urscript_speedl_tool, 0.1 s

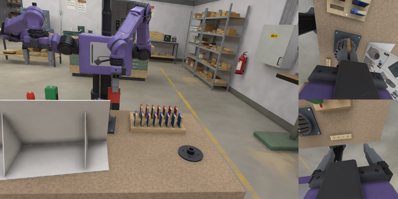R -523 226 951, 0 100 0, -98 0 -19, 94. L -137 310 908, -1 100 0, 14 0 -99, 11. Base. Camera 515, 4 36 93, 99 -10 0

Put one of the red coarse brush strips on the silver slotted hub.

speedl(in_tool([0.000, 0.000, 0.000, 0.00, 0.00, 0.00]), a=5) # right
rq_move(0) # right
speedl(in_tool([0.007, -0.003, 0.010, 0.00, 0.00, 0.00]), a=5) # left
rq_move(255) # left
set_base([0.000, 0.000, 0.00])
